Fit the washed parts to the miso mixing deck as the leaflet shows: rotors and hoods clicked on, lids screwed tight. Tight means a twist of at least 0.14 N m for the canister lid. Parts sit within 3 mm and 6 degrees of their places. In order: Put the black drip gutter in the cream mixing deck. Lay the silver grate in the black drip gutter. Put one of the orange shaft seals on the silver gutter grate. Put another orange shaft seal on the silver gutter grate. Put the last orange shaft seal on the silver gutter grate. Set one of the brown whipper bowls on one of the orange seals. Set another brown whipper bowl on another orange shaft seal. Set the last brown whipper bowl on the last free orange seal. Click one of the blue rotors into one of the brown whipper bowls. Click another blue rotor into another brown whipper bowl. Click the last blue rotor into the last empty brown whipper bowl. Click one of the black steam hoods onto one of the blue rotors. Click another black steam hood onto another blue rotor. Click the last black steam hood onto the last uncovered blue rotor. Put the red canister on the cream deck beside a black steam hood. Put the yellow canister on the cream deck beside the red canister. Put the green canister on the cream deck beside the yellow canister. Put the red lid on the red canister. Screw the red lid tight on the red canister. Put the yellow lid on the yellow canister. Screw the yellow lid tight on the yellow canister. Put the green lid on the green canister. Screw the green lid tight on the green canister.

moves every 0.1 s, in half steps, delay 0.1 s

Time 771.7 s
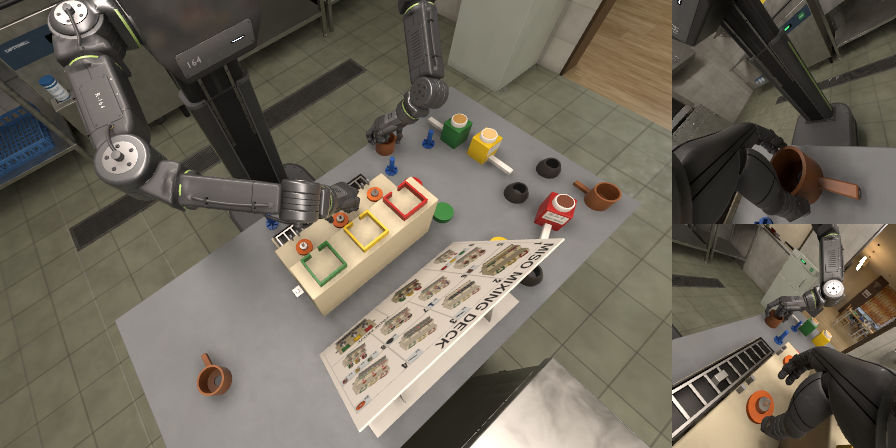C562 R485654347499600501566500575048t512509605i520569605m505570605r492534555l482533549e400600341 L516677418500600500599500488058t513496605i520424606m505427605r492466556l482467550e525594473

Lt500496500i500503500m500502500
Lt500501500i500503500m500499500
Li500503500
Li500503500
Li500503500
R496498500t500498500i500503500m500502500 Lt500497500i500500499m500502500
R482494496500502500500t500492500i500509500m500508500 L498484501t500489500i500503500m500505499r500500498l500500499
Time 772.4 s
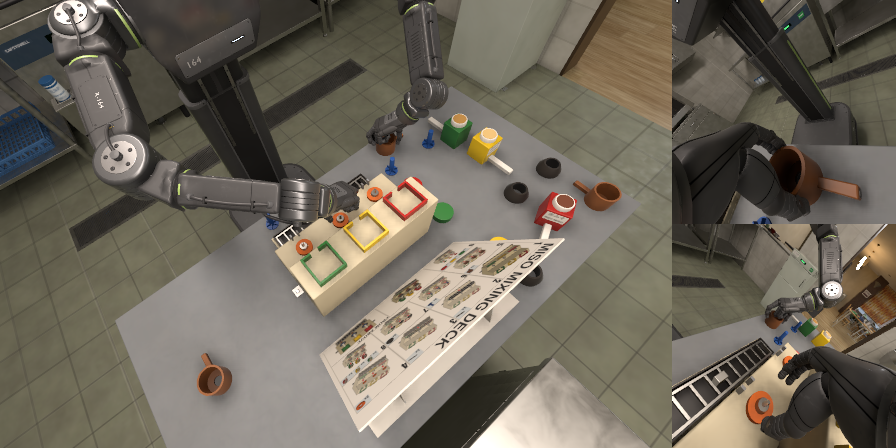C562 R485654347498600501566500575048t512509605i520569605m505570605r492534556l483533550e400599340 L516677418500600500599500488055t513496605i520429606m505428605r492466556l482467550e525594473

R464490487500506500500t500487500i500513500m500513500 L497464499t501482499i499506500m500508499l501500498
R428482471500512500500t500488500i500512500m500512500e424488469 L496438491500492500500t501482499i499509500m500509499r500500497
R392476458499518498500t500492500e386480459 L491418478500480500500t501482498i499511499m500510498l501500498
R363470445499522498500 L486410449500456500500m500511498r500500498l500500498e505462506
R348468442500526500500 L480410419500432500500t501482498r500500498l500500498e504462500
